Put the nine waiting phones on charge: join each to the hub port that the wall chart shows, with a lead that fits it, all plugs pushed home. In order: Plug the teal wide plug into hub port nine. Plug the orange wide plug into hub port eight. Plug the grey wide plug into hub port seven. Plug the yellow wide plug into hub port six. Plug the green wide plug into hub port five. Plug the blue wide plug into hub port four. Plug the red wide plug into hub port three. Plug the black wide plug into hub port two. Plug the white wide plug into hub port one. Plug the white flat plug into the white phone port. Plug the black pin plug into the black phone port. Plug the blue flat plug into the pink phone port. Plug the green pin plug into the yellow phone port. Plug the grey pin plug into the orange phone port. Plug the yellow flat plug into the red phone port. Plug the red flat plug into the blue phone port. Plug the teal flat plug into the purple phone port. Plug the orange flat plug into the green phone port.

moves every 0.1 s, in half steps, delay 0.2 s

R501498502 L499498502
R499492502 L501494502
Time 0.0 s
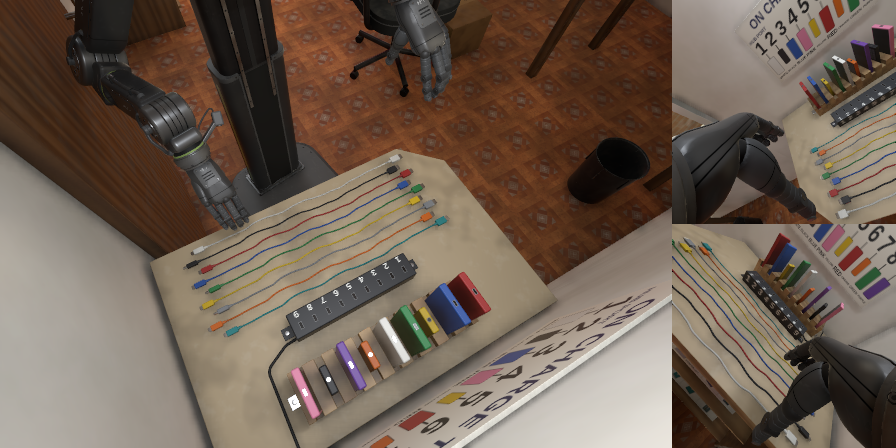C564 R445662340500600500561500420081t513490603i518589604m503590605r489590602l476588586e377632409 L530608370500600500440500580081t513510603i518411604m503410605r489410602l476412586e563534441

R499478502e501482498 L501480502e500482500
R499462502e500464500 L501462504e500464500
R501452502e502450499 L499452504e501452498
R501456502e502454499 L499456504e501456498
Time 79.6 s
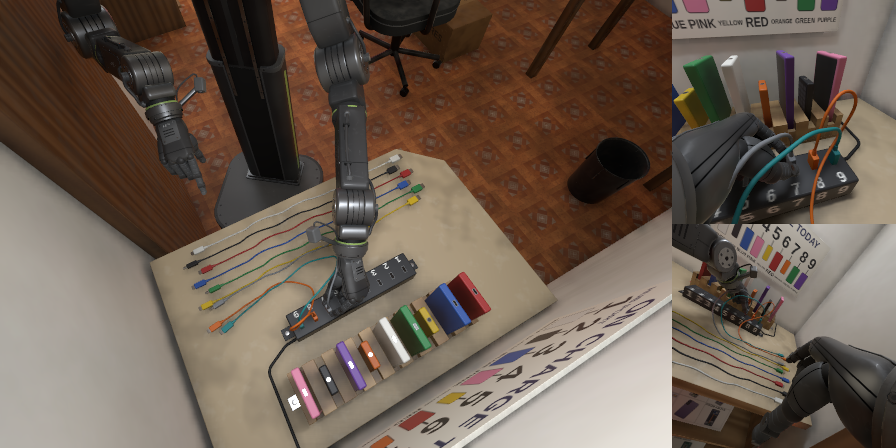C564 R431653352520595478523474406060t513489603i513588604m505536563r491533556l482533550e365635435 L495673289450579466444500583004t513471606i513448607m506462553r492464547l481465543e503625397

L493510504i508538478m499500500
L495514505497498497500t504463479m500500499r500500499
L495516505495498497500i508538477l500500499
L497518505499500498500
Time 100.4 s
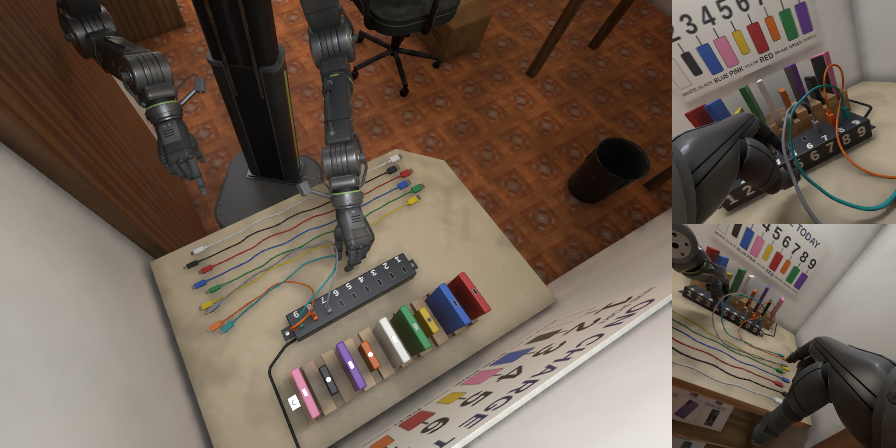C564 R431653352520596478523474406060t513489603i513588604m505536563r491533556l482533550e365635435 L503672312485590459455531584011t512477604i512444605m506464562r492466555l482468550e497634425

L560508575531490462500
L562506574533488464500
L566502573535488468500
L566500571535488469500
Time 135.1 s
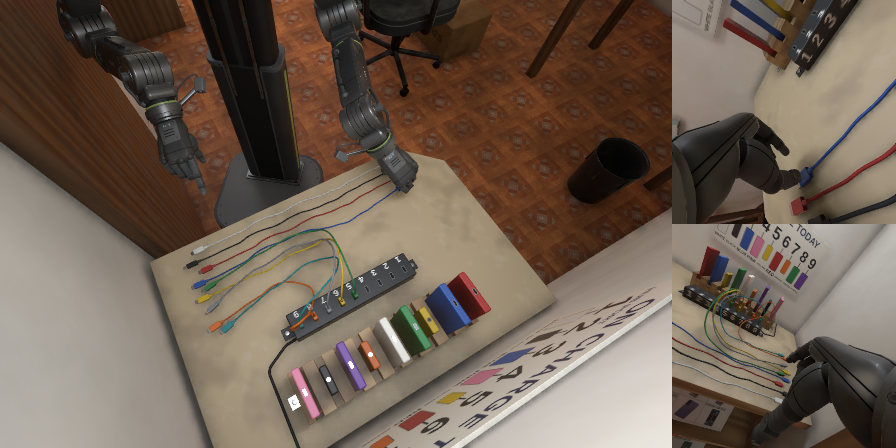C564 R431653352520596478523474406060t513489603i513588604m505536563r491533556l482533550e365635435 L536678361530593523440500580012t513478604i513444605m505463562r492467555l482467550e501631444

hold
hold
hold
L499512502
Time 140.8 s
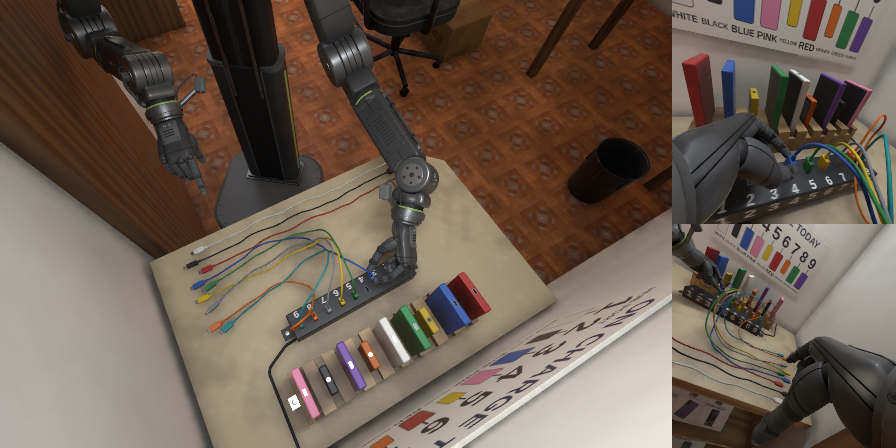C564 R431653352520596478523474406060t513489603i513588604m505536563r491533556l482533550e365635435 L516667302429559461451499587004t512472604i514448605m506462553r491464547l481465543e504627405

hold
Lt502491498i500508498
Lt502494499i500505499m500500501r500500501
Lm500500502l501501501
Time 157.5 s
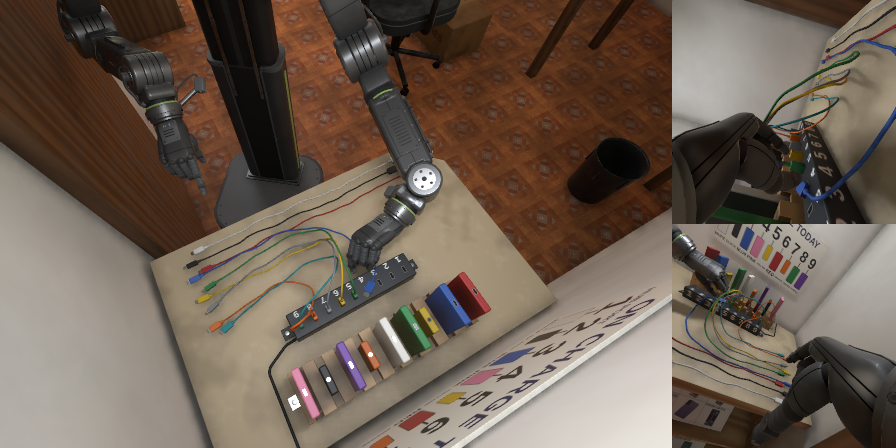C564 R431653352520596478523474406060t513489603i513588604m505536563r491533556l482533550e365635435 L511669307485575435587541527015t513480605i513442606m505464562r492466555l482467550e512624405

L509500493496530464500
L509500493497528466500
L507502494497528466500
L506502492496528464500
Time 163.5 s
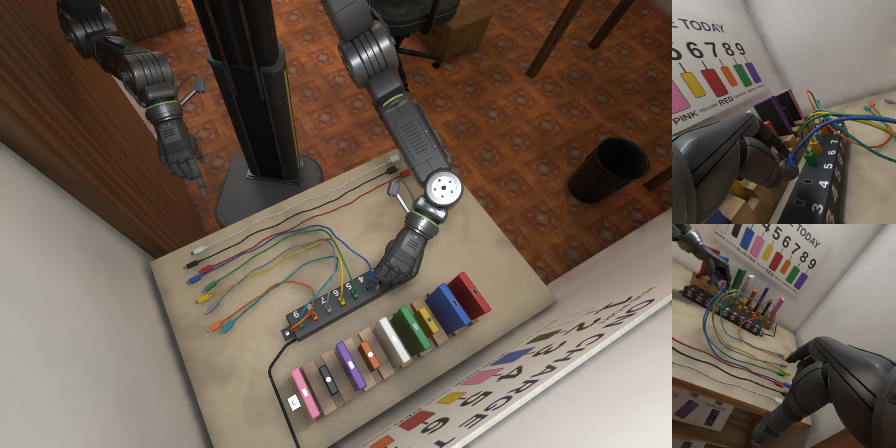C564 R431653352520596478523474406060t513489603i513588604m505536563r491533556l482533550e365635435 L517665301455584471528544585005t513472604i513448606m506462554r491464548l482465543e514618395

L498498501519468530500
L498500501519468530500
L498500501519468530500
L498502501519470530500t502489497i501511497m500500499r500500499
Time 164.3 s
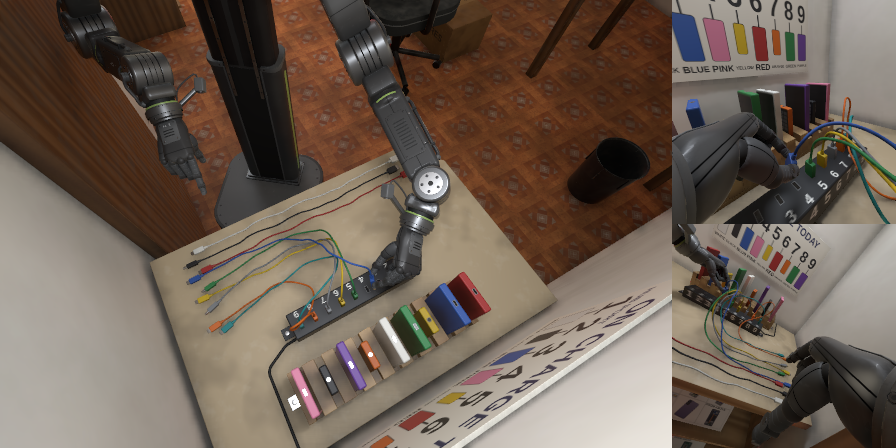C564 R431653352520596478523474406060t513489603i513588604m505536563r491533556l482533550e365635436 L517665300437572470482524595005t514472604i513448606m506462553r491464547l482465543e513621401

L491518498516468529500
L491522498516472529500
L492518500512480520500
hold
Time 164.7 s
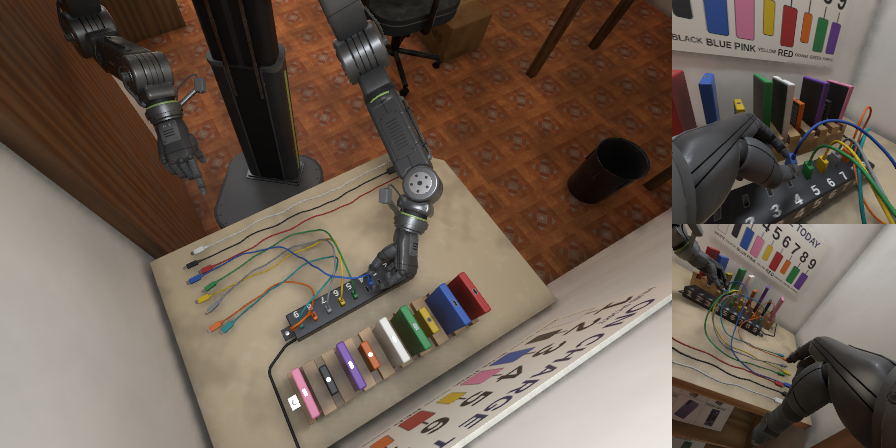C564 R431653352520596478523474406060t513489603i513588604m505536563r491533556l482533550e365635436 L516667299432564466462509592005t514472604i513448606m506462553r491464547l482465543e512623403

hold
hold
hold
hold
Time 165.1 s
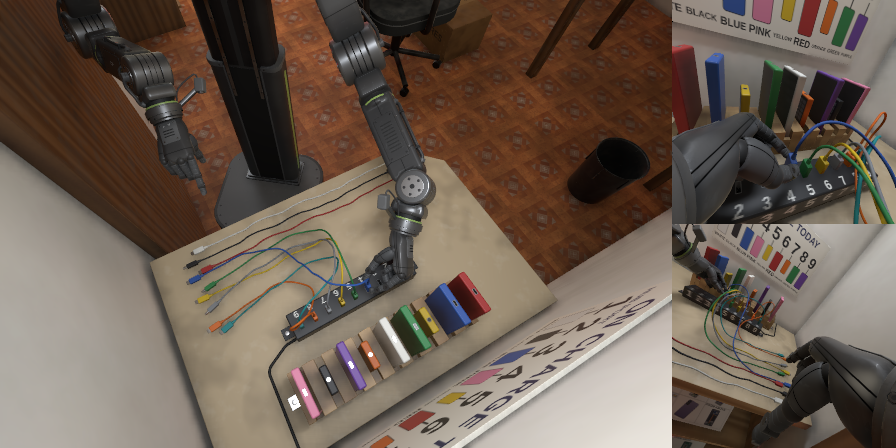C564 R431653352520596478523474406060t513489603i513588604m505536563r491533556l482533550e365635435 L515669299429560463454500589005t514472604i513448606m506462553r491464547l482465543e510624403

L499500502505492503500
L499504502508486508500t499491498
L499508504510484507500
L499508504508486508500
L499508504
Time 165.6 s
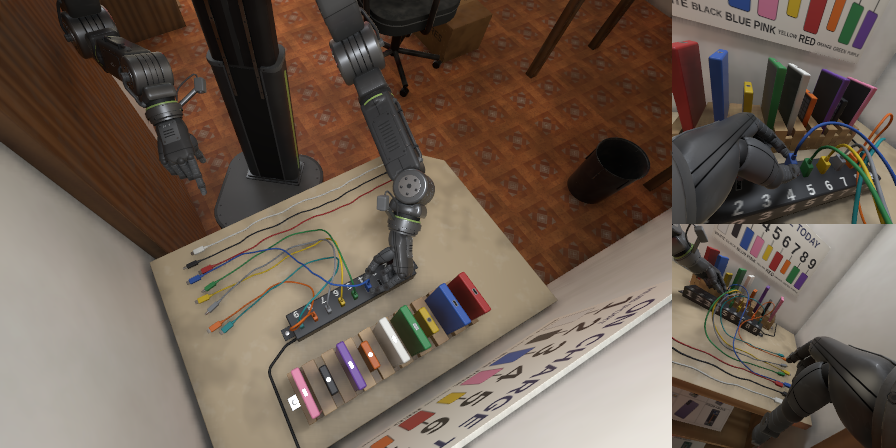C564 R431653352520596478523474406060t513489603i513588604m505536563r491533556l482533550e365635435 L515670299430560461450496586005t514472605i513448606m506462553r491464547l482465543e510624404

L499506502502494501500
L497506505502486499500
L497504505502480499500
L497504503500492500500t500490497
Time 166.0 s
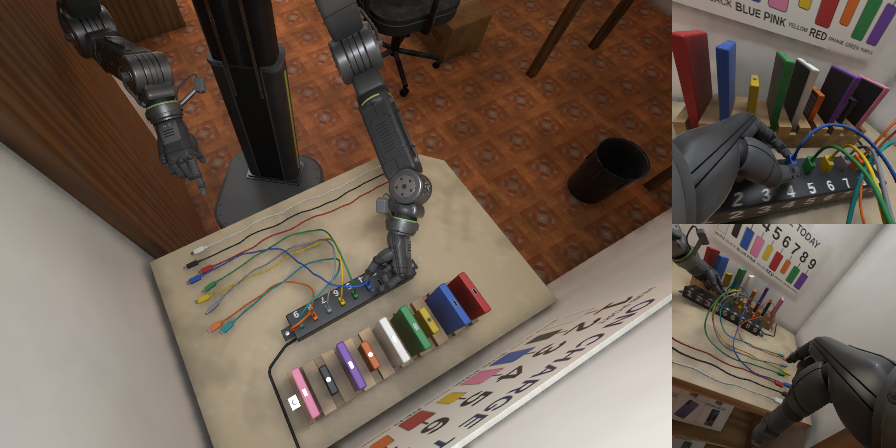C564 R431653352520596478523474406060t513489603i513588604m505536563r491533556l482533550e365635435 L515672299430559459445492583005t513472605i513448606m506462553r491464547l482465543e510625405

L498504501500512500500t501488496i502512496
L499504498500528500500t501486495i502513495
L501502498500530500500t500484495i502515495
L500502500500512500500t500483494i502516494
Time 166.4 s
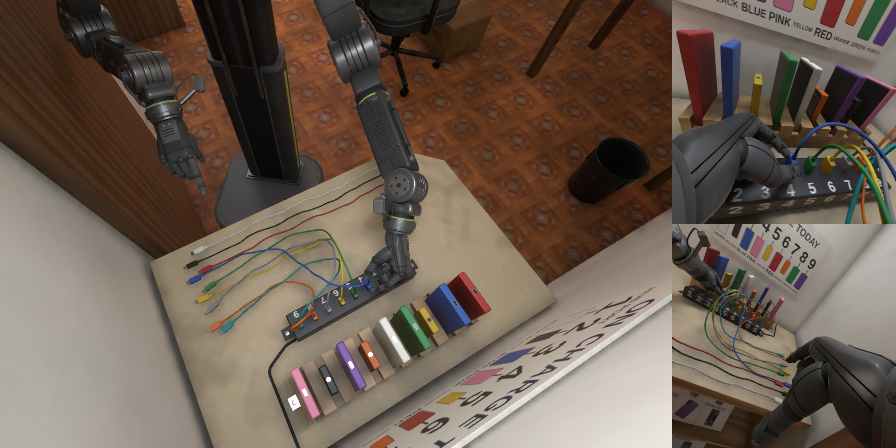C564 R431652352520595478523474406060t513489603i513588604m505536563r491533556l482533550e365635435 L515672299431559458443492582005t514472605i513448606m506462553r491464547l482465543e509626406

L497502503500492500500t500481493i503518493
L495502505500486500500
Ll500499500
L497500503500496500500
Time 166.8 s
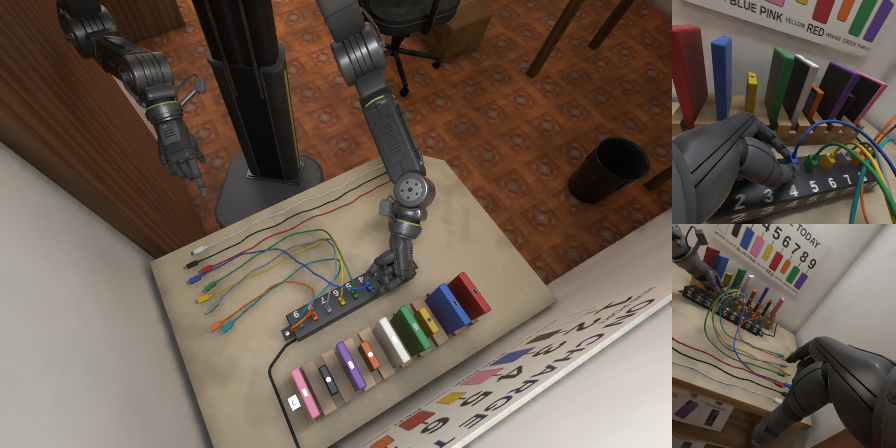C564 R431653352520596478523474406060t513489603i513588604m505536563r491533556l482533550e365635435 L516672299429559462448492585004t515472605i513449605m506463553r491464547l482465543e511623402

hold
hold
hold
L497502503t501473488i505526488
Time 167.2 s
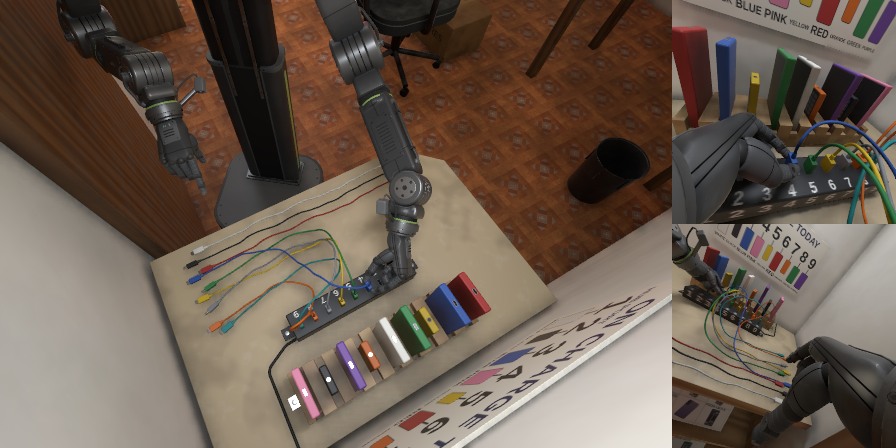C564 R431653352520596478523474406060t513489603i513588604m505536563r491533556l482533550e365635435 L516672299430559460445492583004t514472605i513449605m506463553r491464547l481465543e510624404

Lt502467482i507532482
L494506502
L493510504i507533481
L493512504497500497500
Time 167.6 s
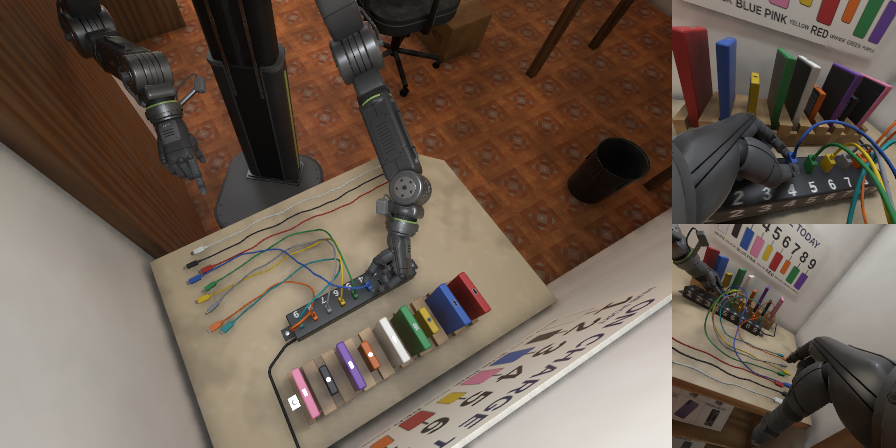C564 R431653352520595478523474406060t513489603i513588604m505536563r491533556l482533550e365635435 L515672299430559460445492583003t514471604i513449605m506463553r491464547l481465543e510625404

L495514505495500495500
L497516505498500499500
L499518504504502501500
L496516501509502504500
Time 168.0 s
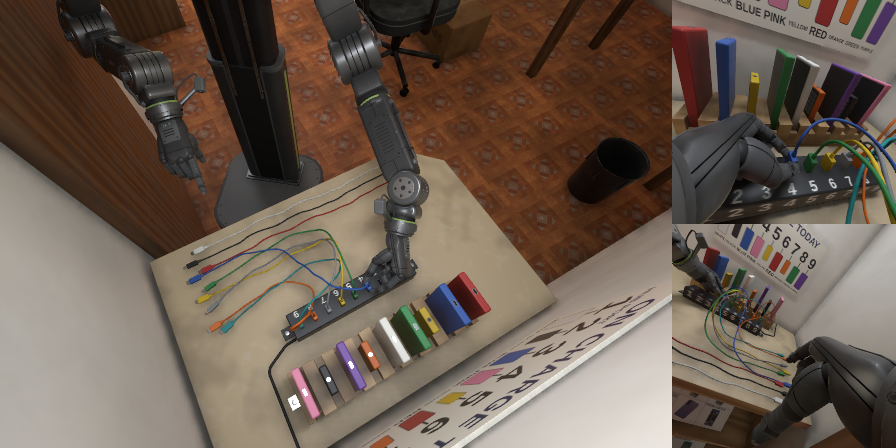C564 R431653352520595478523474406060t513489603i513588604m505536563r491533556l482533550e365635435 L515673299431559458445495583003t515470604i513448605m506463553r491464547l481465543e509625404

L496516501512502505500
L494510500505500503500
L494504502499500498500
L493506504
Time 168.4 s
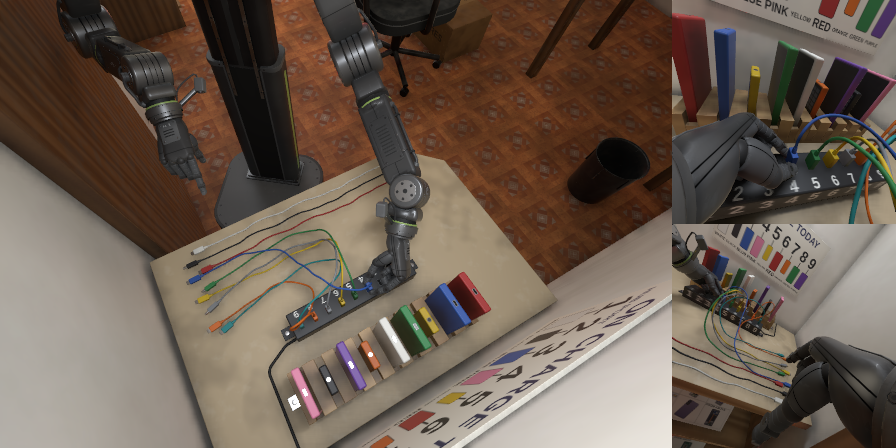C564 R431653352520596478523474406060t513489603i513588604m505536563r491533556l482533550e365635435 L515675299429559461446490583002t513470604i513448605m506463553r491464547l481465543e509624402

L495506504498500499500
hold
hold
hold
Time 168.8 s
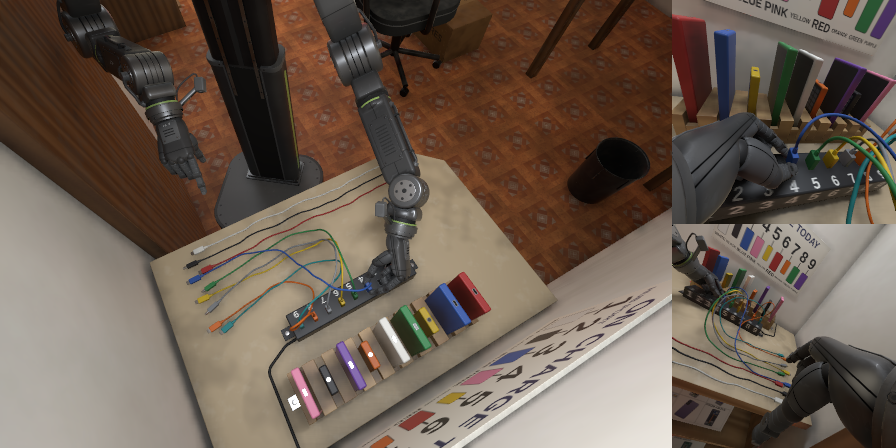C564 R431653352520595478523474406060t513489603i513588604m505536563r491533556l482533550e365635435 L515675299430559460445492583002t513470604i513448605m506463553r491464547l481465543e509624403

L495502504t503471485i506531483
L495500504t502480492i504522491
L495498504t501493498i501508498
Lt500501500i501500500
Lt500501500i500499500
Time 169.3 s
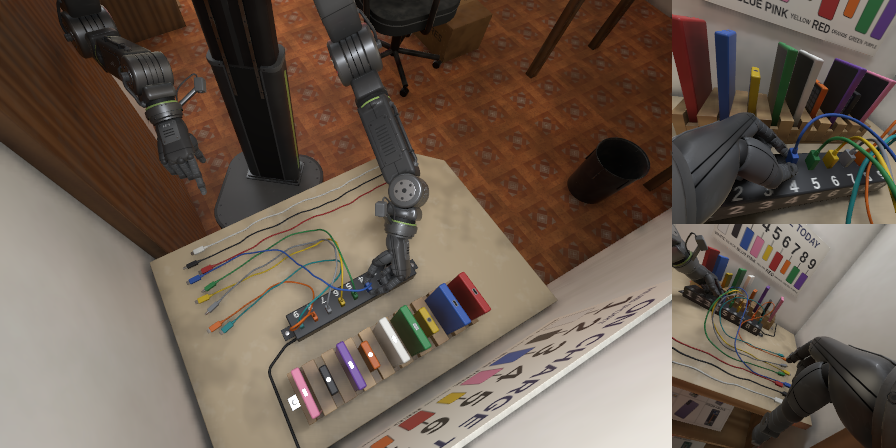C564 R431653352520596478523474406060t513489603i513588604m505536563r491533556l482533550e365635435 L515675299430559460445492583003t512470604i513448605m506463553r491464547l481465543e509624403

Lt500501500i500499500
Lt500502500i500499500
Lt500504499i500497499
Lt500503500
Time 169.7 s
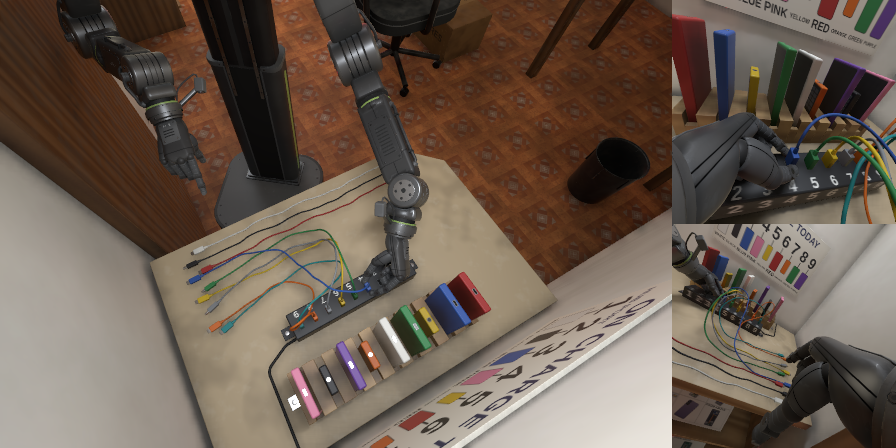C564 R431653352520596478523474406060t513489603i513588604m505536563r491533556l482533550e365635435 L515675299430559460445492583006t512472604i513445606m506463553r491464547l481465543e509625403

hold
Li500501500
L499498502501500498500
L498492501504504486500
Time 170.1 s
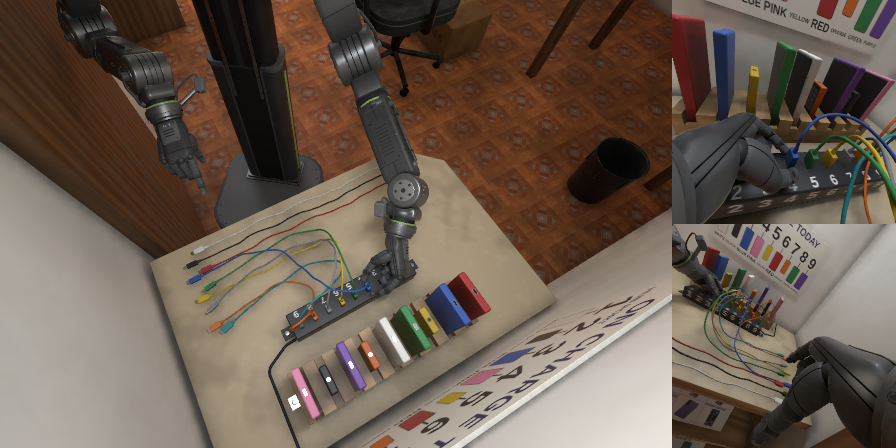C564 R431653352520596478523474406060t513489603i513588604m505536563r491533556l482533550e365635435 L515675299430559460445492583011t512476604i513443605m506463553r491464547l481465543e509625403

L496484499509506475500
L495476497513510465500
L493474498516510462500t501501500m500501504r500500501l500500502
L493472496516510460500m500500505r500502505l500501503
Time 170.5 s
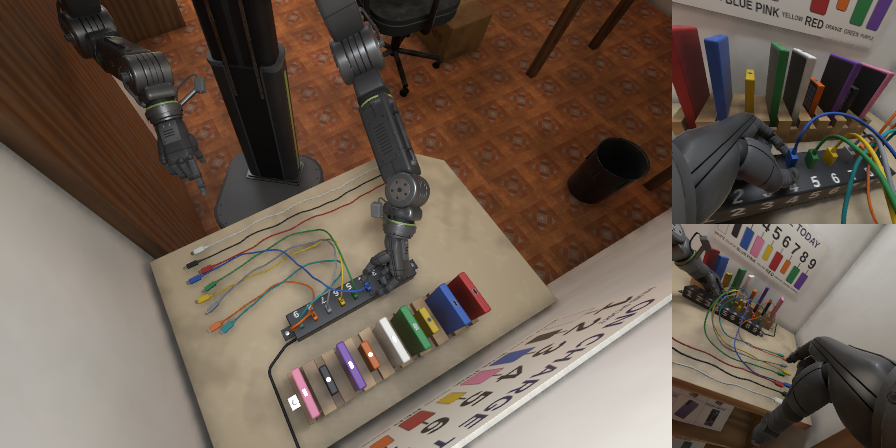C564 R431653352520596478523474406060t513489603i513588604m505536563r491533556l482533550e365635435 L515674299435567464447494584010t512476604i513444605m506463553r491464547l481465543e510624404

L493474496516510460500t500501500m500500506r500501504l501502505
L493474496516510460500m500500505r500501506l501501503
L493476498515508463500m500500504
L496482499509506473500r500501503l500500501
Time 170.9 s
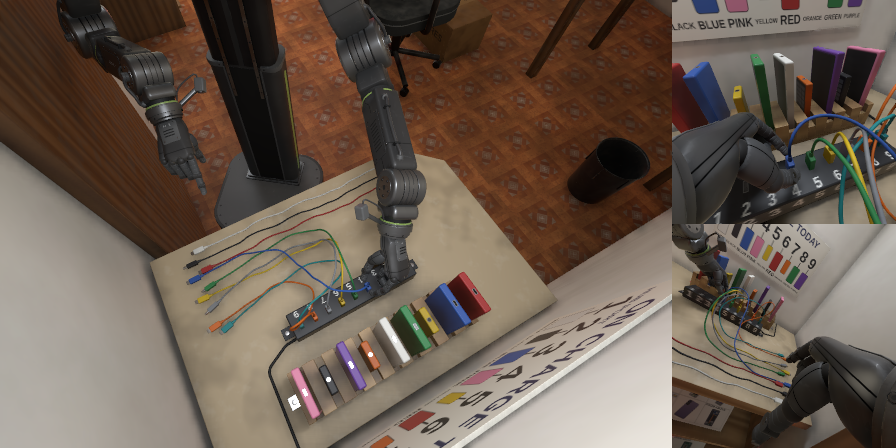C564 R431653352520596478523474406060t513489603i513588604m505536563r491533556l482533550e365635435 L514671299450583474451498587011t513477604i513444605m506463559r491465551l482466547e513623404

Ll500500501
Lr500500501l500500501
Lm500500501r500500501l500500501
hold
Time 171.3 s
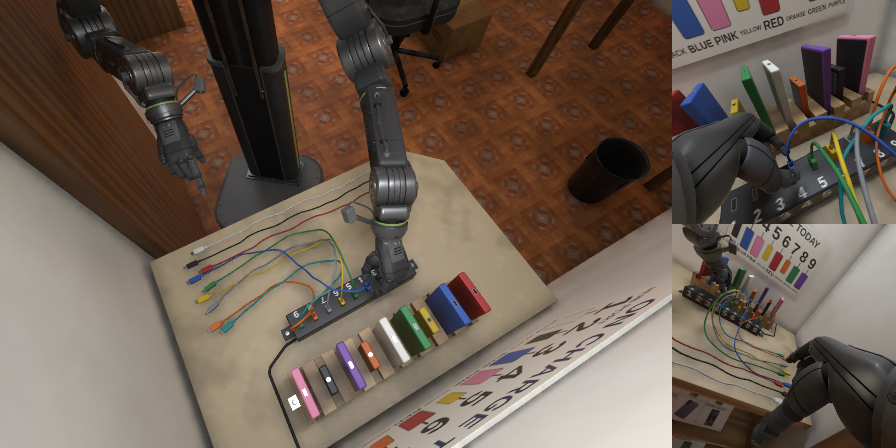C564 R431653352520596478523474406060t513489603i513588604m505536563r491533556l482533550e365635435 L514668298463591480453500589011t513477604i513444605m506463562r492466555l482466548e514622403

hold
L496498501
L496500501502500499500t500498500i500502500l501501501
Lt500496500i500504500
Li500504500
L497498503t500496500i500504500
Lt500496500i500505500
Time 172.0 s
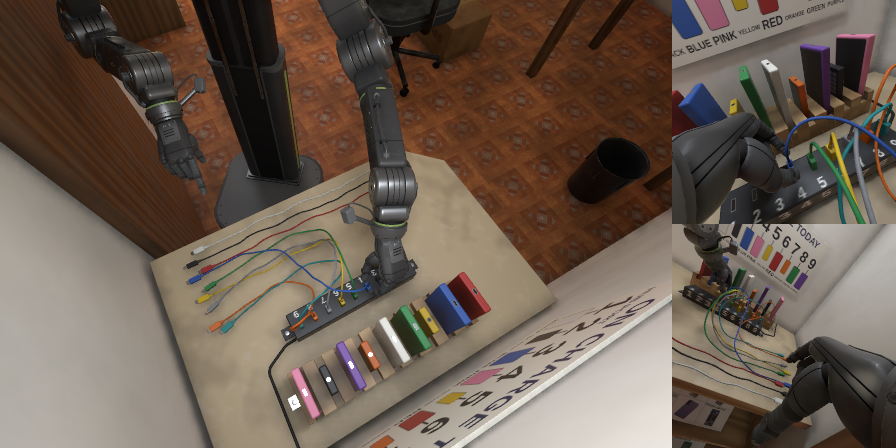C564 R431653352520596478523474406060t513489603i513588604m505536563r491533556l482533550e365635436 L514669298463591481454500589008t513475604i513446605m506463562r492466556l482467550e514622402

Li500505500
Lt500496500i501505500
Lt500496500i501505500
Lt500496500i501505500
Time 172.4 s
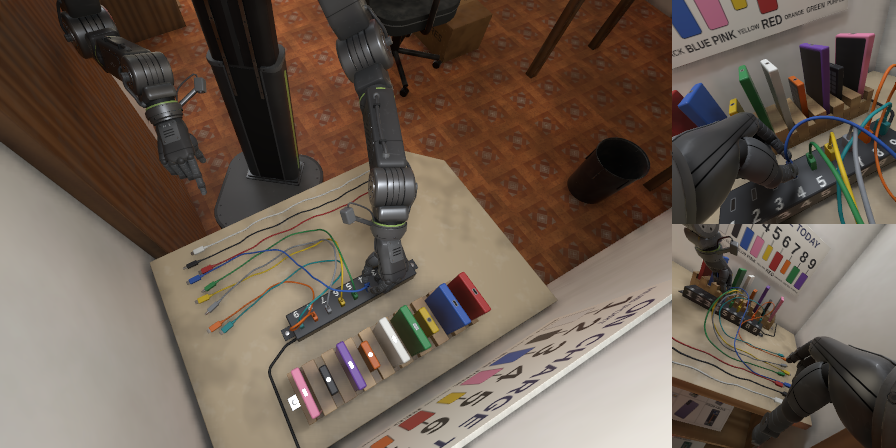C564 R431653352520596478523474406060t513489603i513588604m505536563r491533556l482533550e365635436 L514669298463591481454500589000t513470604i513451605m506463562r492466556l482467550e514622402

Lt500498499i500504499
L499498502t500492498i501509497m500500499r500500499l500500499
Lt501487496i502514495m500500497r500500497l500500498
hold
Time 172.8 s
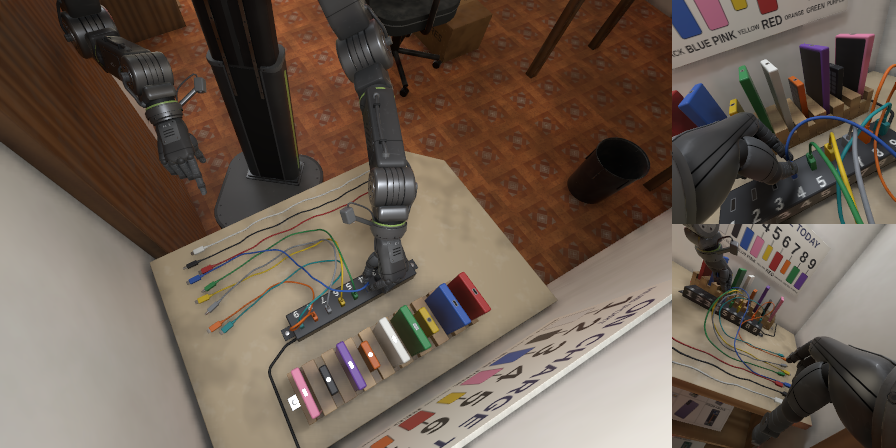C564 R431653352520596478523474406060t513489603i513588604m505536563r491533556l482533550e365635436 L514669298463591481454500589000t513469605i514454606m506463562r492466556l482467550e514622402

Lm500500497l501500498
Lt501487496i503514495m500500497r500500498l501500498
Lt501487495r500500498
Lt501486495i502515494m500500497r500500498l500500498
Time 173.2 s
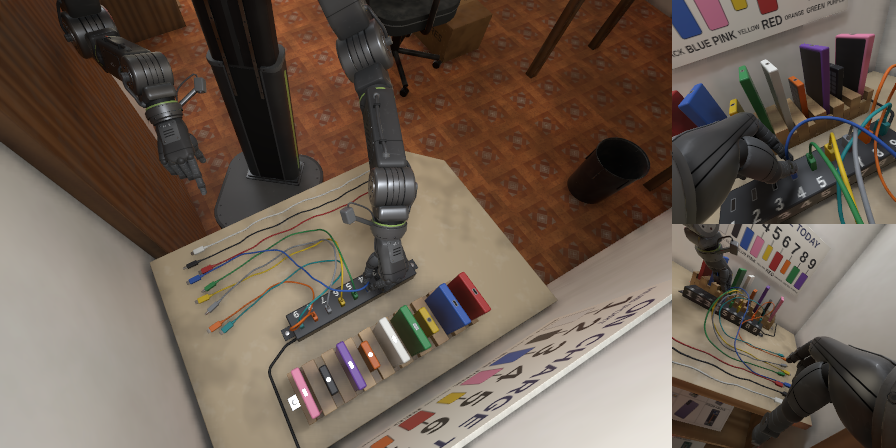C564 R431653352520596478523474406060t513489603i513588604m505536563r491533556l482533550e365635436 L514669298463591481454500589000t513468605i514455606m506463559r492466553l482467548e514622402

Lt500489496i498511495r500500498l500500498
Lt500493498i497506497m500500498r500500498
Lt501494499r500499498l500499499
Li500502499r500499499
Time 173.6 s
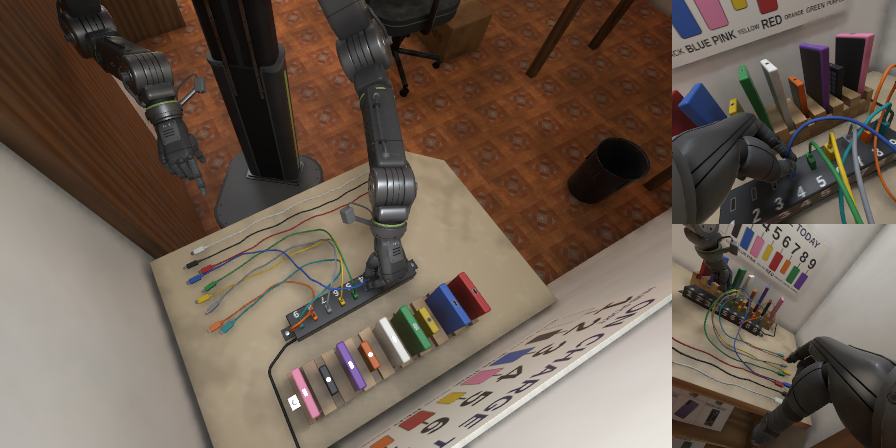C564 R431653352520596478523474406060t513489603i513588604m505536563r491533556l482533550e365635436 L514669298463591481454499589000t512466604i517460605m506463556r492467551l482467545e514622402

Lt503493498i501504499r500498500
L499502502500498500500t503492497i501507498r500499500
L499504504t502491497i501509497m500500499r500499499l500499499
L499506502t502488496i501511496m500499499
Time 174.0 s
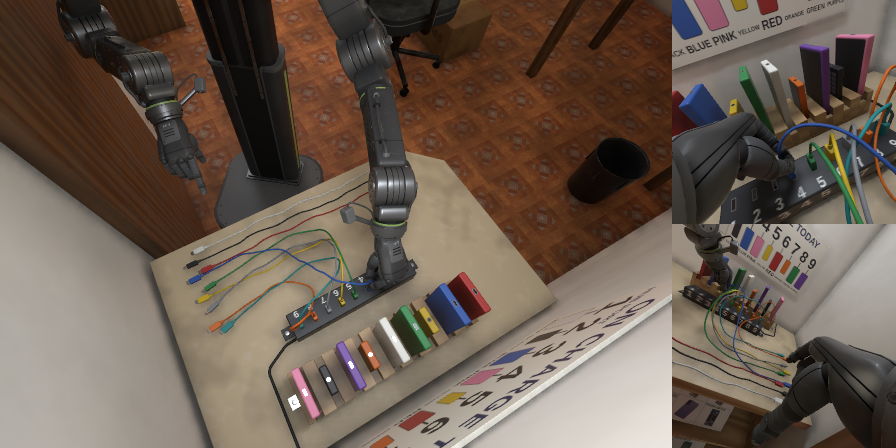C564 R431653352520596478523474406060t513489603i513588604m505536563r491533556l482533550e365635435 L514668298463591481454500589000t511465605i514459605m506463555r492466549l482466544e514622402

L497510503498498501500t502486495i502512495m500499498r499499498
L498512501t503484494i503513494l500500499
L499516502t504483494i503513494
L501520502i502513494
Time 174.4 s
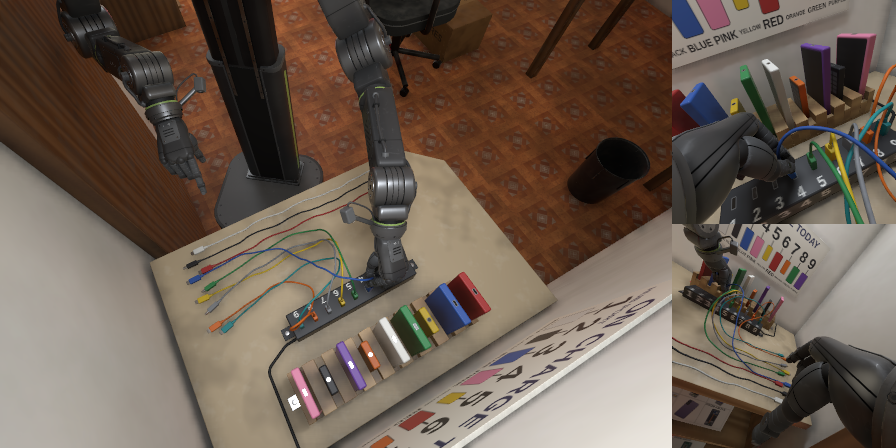C564 R431652352520595478523474406060t513489603i513588604m505536563r491533556l482533550e365635435 L514669299463591480453500588000t510466605i515461604m506462554r492464548l482465544e513622402

L501520502502500499500
L500520500
hold
hold
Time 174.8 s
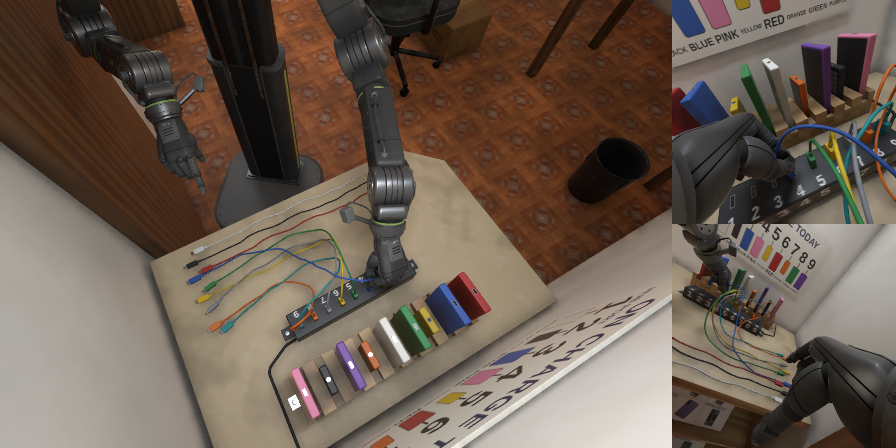C564 R431652353520595478523473406060t513489603i513588604m505536563r491533556l482533550e365635435 L514670299463591480452500588000t510466605i515460604m506462553r491464547l482465543e513622402

L499514502
hold
hold
L499506502
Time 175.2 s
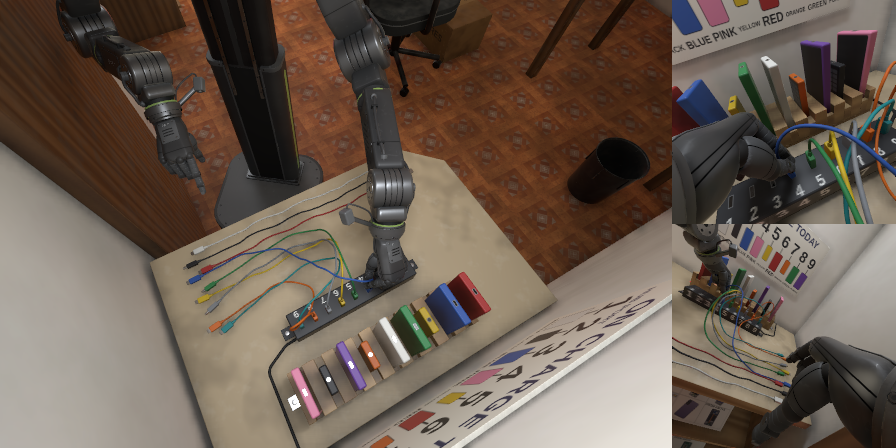C564 R431652352520595478523474406060t513489603i513588604m505536563r491533556l482533550e365635435 L514670299463591480452500588000t511466605i515460604m506462553r491464547l482465543e513622402

L499498502t503484494i502513494
Lt503491497i501506497m500501502r500500501l500500501
Lt503504499i499493500m500502506r501502503l500501502
Lt503513500i498483501m499500507r500502507l501502506
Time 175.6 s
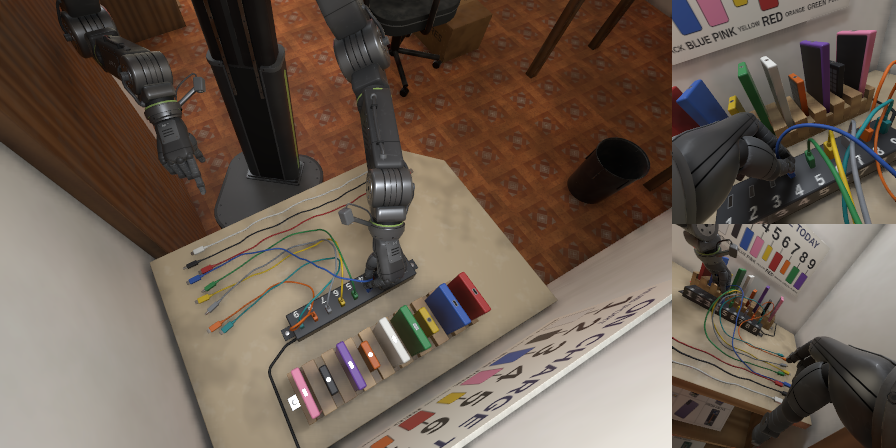C564 R431653352520595478523474406060t513489603i513588604m505536563r491533556l482533550e365635435 L514670299463591480452500588000t510465605i515460604m506462553r491464547l482465543e513622402

Lt502513500m499499506l501501504
Lt500513500i498487500m500500505r500500504
Lt500505500i499494500m500501503l500500501
Li500498500r500500502l500500501
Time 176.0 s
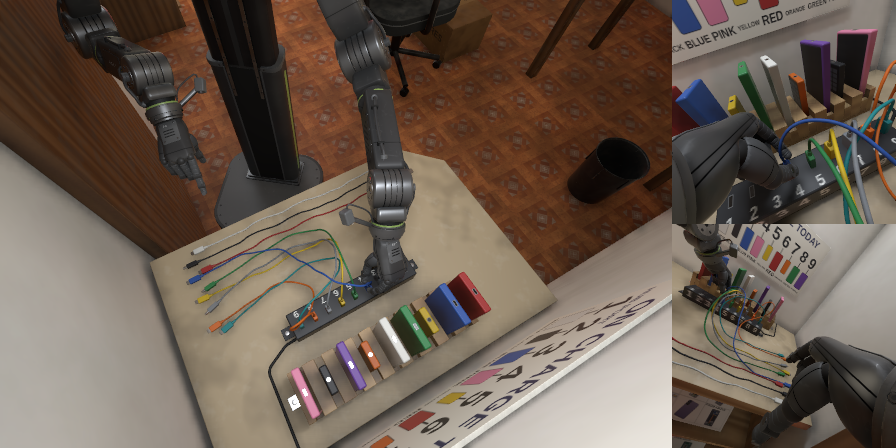C564 R431653352520596478523474406060t513489603i513588604m505536563r491533556l482533550e365635435 L514670299463591480452499588007t513474604i513447605m505463560r491466553l482467548e513622403

L499496502r500500501l500500501
L501490504i500501500l500500501
L506482507e516494504
L513472511
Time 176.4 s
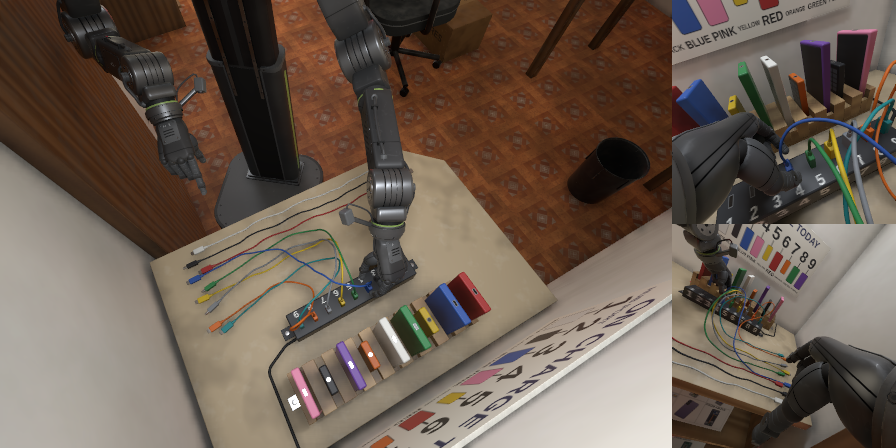C564 R431653352520596478523474406060t513489603i513588604m505536563r491533556l482533550e365635435 L514670299463591480452500588015t513480604i513442605m505464563r492466555l482467549e513622403

L518464514499500498500t500498500i500501500l500500501
L521460517500504485500t500495499i500504499m500500499
L519462524498506469500t500499500i500501500m500499500
L519474545494508458500t500497499i500503499
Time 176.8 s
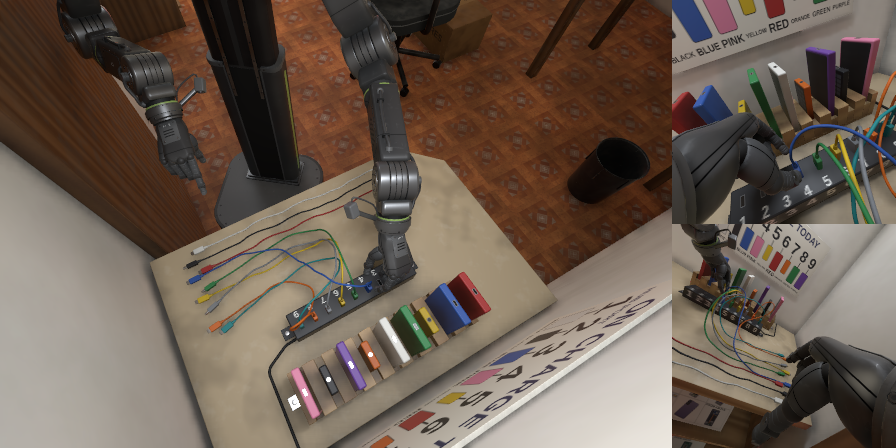C564 R431653352520596478523474406060t513489603i513588604m505536563r491533556l482533550e365635435 L516666300464591480452500588013t513479604i513443605m505464563r492466555l482467550e516621404

L519488569491510455500t500502500i500498500
L524504599488512456500t500497500i500503500m500500499l501500499
L527514619488512458500t501493499i501507499m500500497r500500498l501500498
L528522631491510459500t501489497i501511497
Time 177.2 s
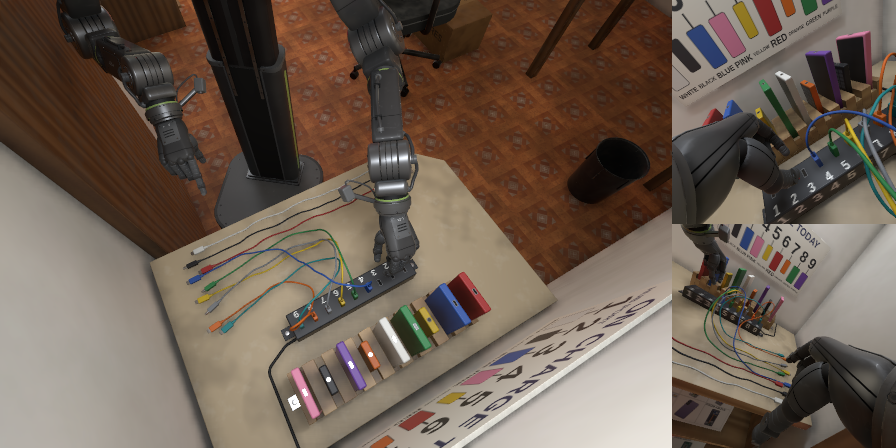C564 R431653352520596478523474406060t513489603i513588604m505536563r491533556l482533550e365635435 L521662308484596478458513590011t513477604i513444605m505463562r492466555l482467550e520622412

L529526633497506459500t499504501i499497501m500500501r500500501l500500501
L528528631505500459500m500500502
L528528629516494460500t499508502i499492502
L528526621523488462500
